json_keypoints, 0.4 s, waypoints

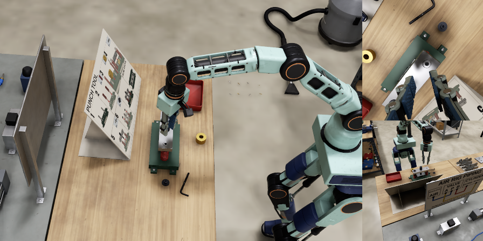R 675 47 1093, 5 -2 -100, 63 78 1, 28. Base. Camera 739 1086 2410, -6 -63 -77, -100 0 8
{"arm": {"points": [669.5, 48.9, 1212.9, 660.0, 27.9, 1092.7, 690.0, 65.3, 1093.3]}, "base": [0.0, 0.0, 0.000]}

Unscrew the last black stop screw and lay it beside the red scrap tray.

{"arm": {"points": [672.8, -3.5, 1213.9, 652.9, -5.8, 1093.1, 700.9, -5.9, 1094.8]}}
